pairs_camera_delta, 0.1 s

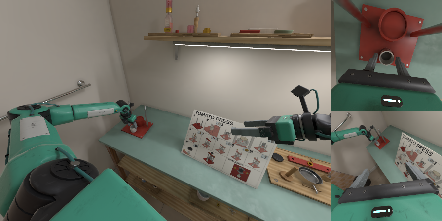R 270 60 388, -60 14 79, 78 -13 61, 110. L -258 118 857, 9 68 73, 91 24 -33, 53. Base. Camera 660, 0 -81 -58

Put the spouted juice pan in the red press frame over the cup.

R: position x=+0 y=+0 z=+0 | L: position x=-5 y=-14 z=-27 rotation rx=+0.1 ry=+0.0 rz=+0.1 | base forward=+0 left=+0 turn_left=+0.0
